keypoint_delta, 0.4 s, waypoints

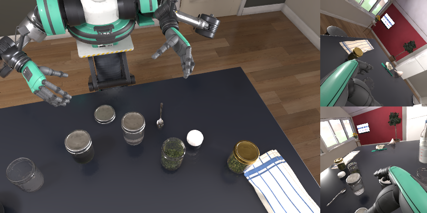R -283 660 559, 75 63 17, 29 -9 -95, 96, tips 15 -12 123, 21 106 124, 4 106 125, -13 107 122, -28 104 102. L 70 562 587, -39 22 -89, -91 -22 35, 96, tips 15 12 123, 21 -106 124, 4 -106 125, -13 -107 122, -28 -104 102. Camera 887, 5 80 59, 100 -6 0

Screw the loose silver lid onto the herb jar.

R583539521404562483438565497 L494585444527522477540500504
